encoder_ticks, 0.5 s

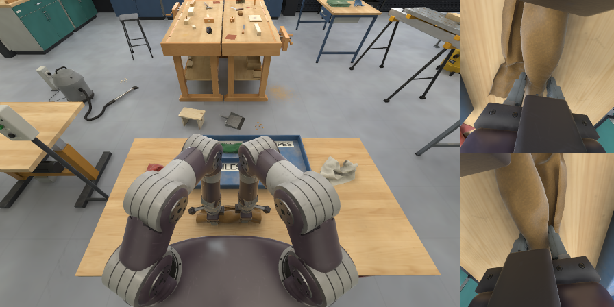R joints -26 43 51 91 3 -5 -67, 314 -67 821, 1 0 -100, 100 -1 1, 42. L joints -26 45 46 96 1 -7 -66, 304 73 821, 0 0 -100, -100 1 0, 45. Torso joints 821. Base. Head 0 52. Camera 17 0 1690, 61 0 -79, 0 -100 0
1754,2532,2628,3081,2082,1991,1289,42,1756,2562,2574,3140,2062,1967,1295,45,821,0,0,2048,2048,2640

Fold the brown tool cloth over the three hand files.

1755,2533,2633,3082,2076,1986,1294,54,1758,2564,2573,3137,2059,1969,1297,44,821,0,0,2048,2048,2640
